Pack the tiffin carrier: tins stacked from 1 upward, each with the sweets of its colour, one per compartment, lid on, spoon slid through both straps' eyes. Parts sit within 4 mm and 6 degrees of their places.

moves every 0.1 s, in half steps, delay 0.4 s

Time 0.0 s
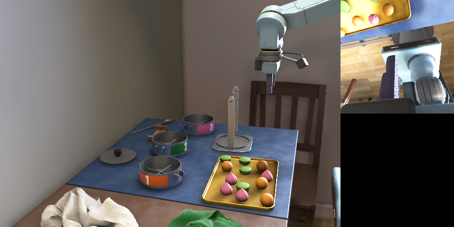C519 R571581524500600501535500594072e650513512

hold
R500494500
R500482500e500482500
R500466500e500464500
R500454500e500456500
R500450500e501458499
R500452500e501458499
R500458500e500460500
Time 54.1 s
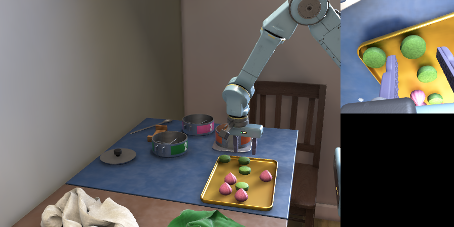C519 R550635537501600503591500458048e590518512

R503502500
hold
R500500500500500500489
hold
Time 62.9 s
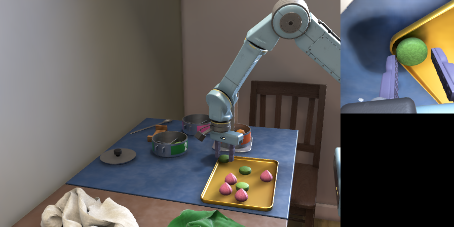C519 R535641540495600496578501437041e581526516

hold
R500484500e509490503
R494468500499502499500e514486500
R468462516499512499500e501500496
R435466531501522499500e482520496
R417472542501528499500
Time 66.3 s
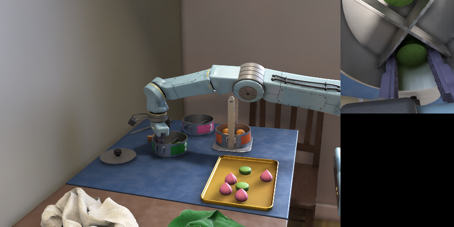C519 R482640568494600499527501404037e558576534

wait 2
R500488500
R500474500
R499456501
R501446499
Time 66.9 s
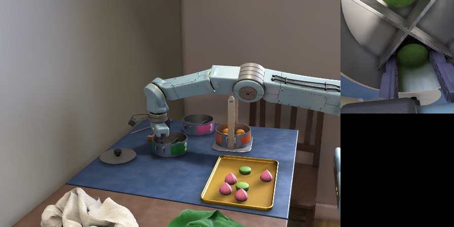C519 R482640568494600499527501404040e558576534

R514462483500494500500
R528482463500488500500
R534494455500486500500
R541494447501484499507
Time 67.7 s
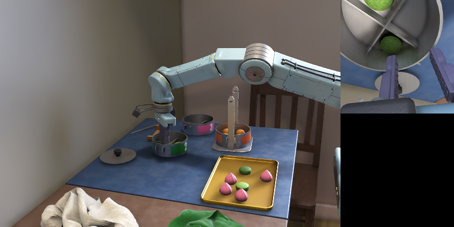C519 R487629561494600499534501406040e561560526

R565502418501474499500
R563502416500474497500
R565502418500474497500
R563504416501476499500
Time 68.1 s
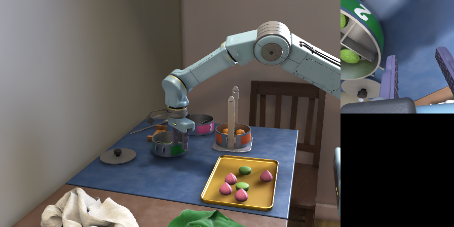C519 R501628543495600498552501415047e569543513

R563504419501476499500
R565504418500474497500
R565504418499474499500
R560506419500476500500
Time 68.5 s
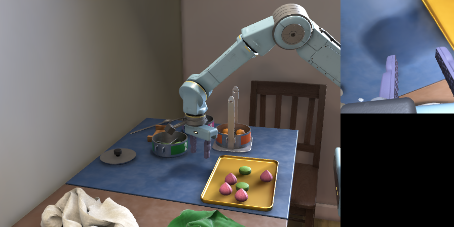C519 R515629524496600498568501427047e578531503

R559508420501476499500
R551510432501480499500
R538510450500484500500
R522508472499490499500
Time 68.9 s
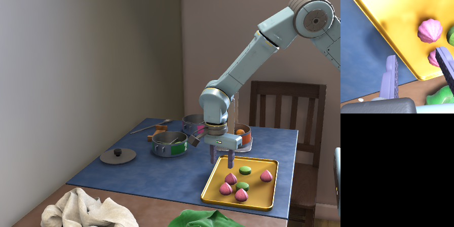C519 R529630506497600497581501441047e586523494

R508504489
R501500499
hold
hold
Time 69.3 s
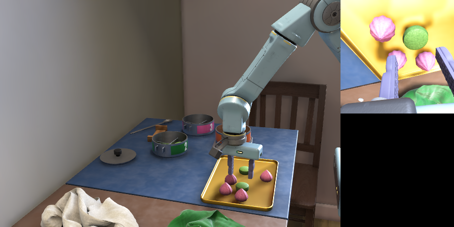C519 R539632493498600498589501453047e593519488

R499512501
R497526503
R499536501
R500538500
R503528497
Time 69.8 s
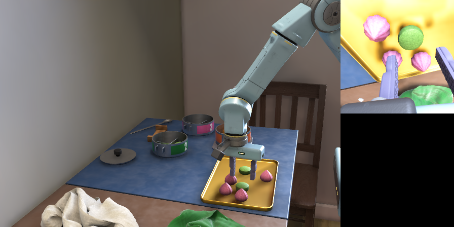C519 R540633492498600497589500454047e593519487

R506518497
hold
R501502499
hold
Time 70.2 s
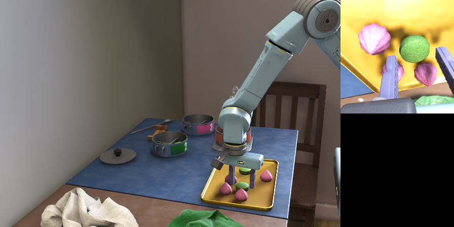C519 R539640492498600497589500454047e589523487

R500500500500500500490
hold
hold
hold
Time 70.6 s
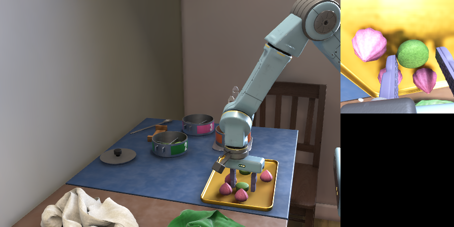C519 R540642491498600497589500454047e588524487

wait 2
R500480500
R497460503501498501500
R483450523501490501500
R463452545501480499500
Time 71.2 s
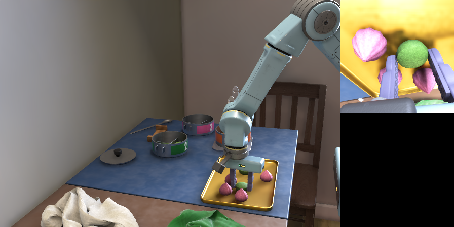C519 R540642492498600497589500454037e588524487

R448458567500476500500
R441468577500474500500
R435478582500472500500
R437484578500472500500
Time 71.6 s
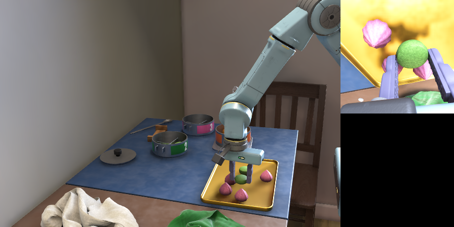C519 R539635493498600498590501457037e591521488

R437486581500474500500
R437490581500474500500
R435492582500472500500
R435492582500474500500
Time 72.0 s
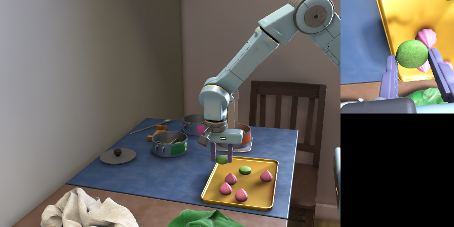C519 R526627510499600498597501476037e587522499

R435496582500474500500
R435500582501472501500
R438504580501474501500
R444508574500476500500
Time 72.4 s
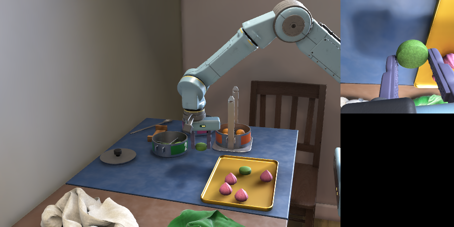C519 R514625526500600498600500494037e578529512

R456516555499480501500
R475518531500488503500
R487510513
hold
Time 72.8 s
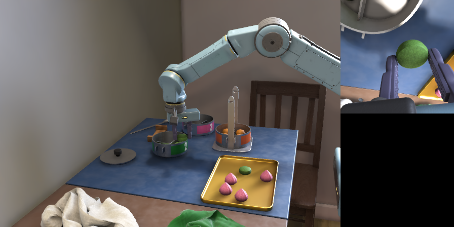C519 R498624546501600498599500517037e570542524

R500498500500500500500
R500498500
hold
hold
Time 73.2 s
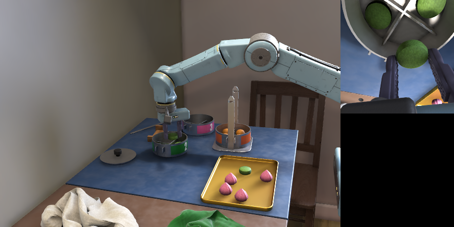C519 R492627555500600498596500527037e565552531

R499508499
R500522497
R501542499
R500556500
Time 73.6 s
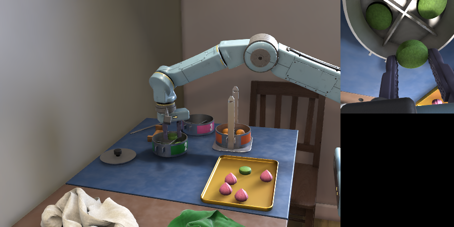C519 R492627555500600498596500527037e565552531

R500552500
R500536500
R500518500
R500506500500500500503
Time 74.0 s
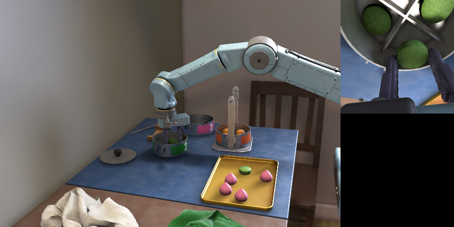C519 R492634554500600498596500527037e565554531

R500500500
hold
hold
hold
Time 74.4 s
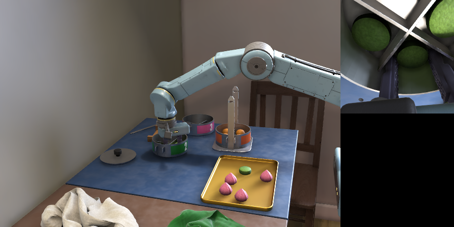C519 R492641555500600498596500527037e563558531

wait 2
R500488500
R500472500
R497452500
R503442497
R528456480
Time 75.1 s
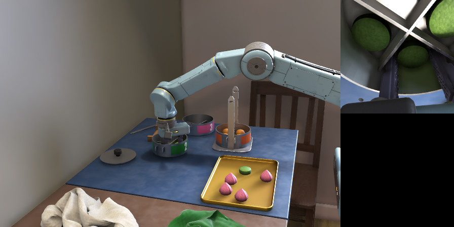C519 R492640555500600498596500527040e563558531

R555478461501500501508
R569492450503500500500
R576498446e545424469
R579500446503500500500
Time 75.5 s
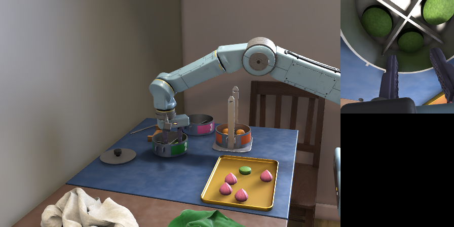C519 R492631554500600498596500527040e565554530

R582500443
R583504442503498500500
R579506446
R579506443
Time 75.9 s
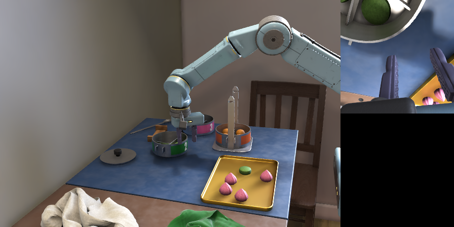C519 R506629544500600499596500527040e573537524

R579506443503500500500
R580508444
R576508446
R559510460501500499500
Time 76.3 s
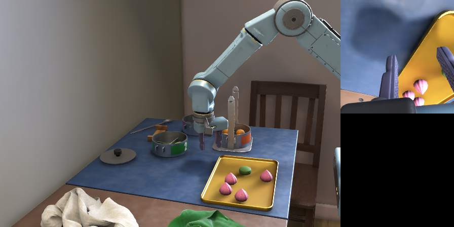C519 R524629532499600501596501528048e583524516

R539510471
R520508486
hold
hold
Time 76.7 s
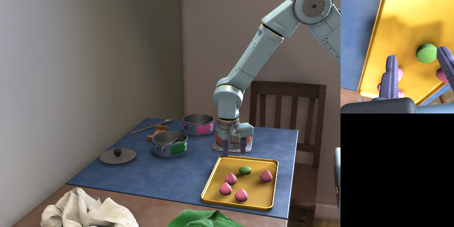C519 R541631519498600502596501528048e592516508

R497512500
R497526500500498500500
R499536501
R501538501
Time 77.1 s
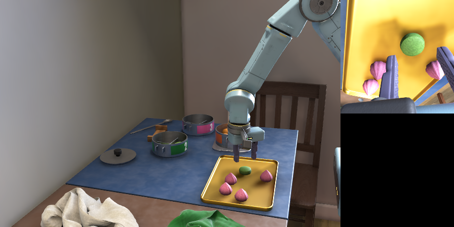C519 R546632515499600503596500528048e593515506

R504530501
R507516501
R507506501
hold
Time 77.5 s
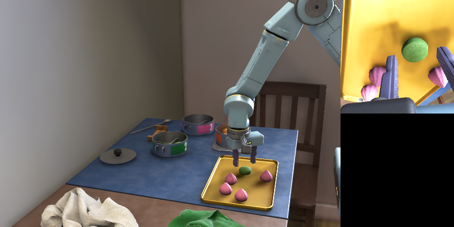C519 R546637515499600503596500529048e590518506

hold
R500500500500500500489
hold
hold
